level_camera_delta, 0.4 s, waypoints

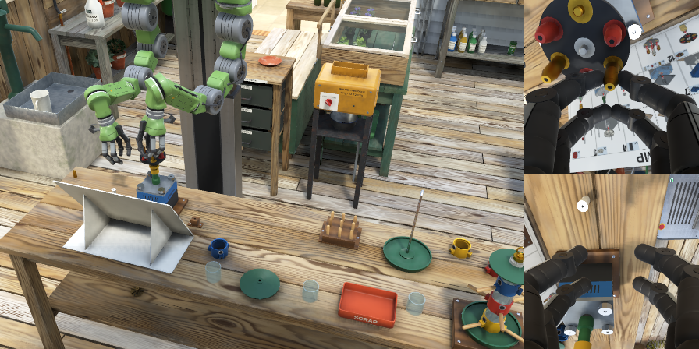R -534 1100 1648, 19 98 -5, 28 0 96, 44, tips 18 -30 147, 18 30 147, -18 30 147, -18 -30 146. L -383 986 1500, -22 97 -10, 69 8 -72, 10, tips 18 12 146, 18 -14 147, -18 -6 143, -18 6 143. Base. Camera 1270, 1 58 81, 100 -1 0

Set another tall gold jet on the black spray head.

R500500500500500500499t500500500i500499500m500500500r500501500 L500506500500500500490t500491496i500513495m500505498r500495498 B500500500
